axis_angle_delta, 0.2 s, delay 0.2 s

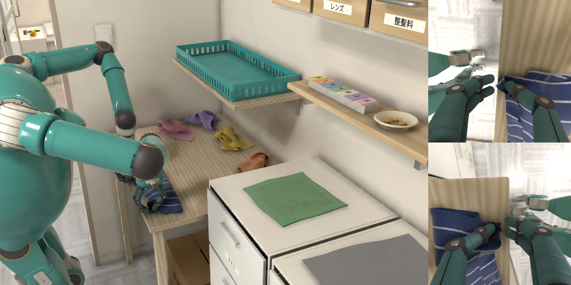R 352 -120 23, -10 0 -99, -99 0 10, 15, tips 0 -16 144, 12 16 146, -12 15 146. L 336 116 21, -6 0 -100, 100 1 -6, 17, tips 0 18 145, 12 -17 146, -12 -16 146. Base. Camera 87 -1371 868, 34 84 -43, 92 -39 -3

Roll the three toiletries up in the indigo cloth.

right position: 0.4 0.0 -0.1; rotation: -0.18 -0.98 -0.03 0.7; gripper: 0.8; thumb: 0.0 0.2 0.0; index: 0.0 -0.4 -0.1; middle: 0.0 -0.4 -0.1
left position: 0.4 0.0 -0.1; rotation: -0.02 -1.00 -0.04 1.4; gripper: 1.2; thumb: 0.0 -0.5 -0.2; index: 0.0 0.4 -0.1; middle: 0.0 0.3 0.0
base: 0.0 0.0 0.0
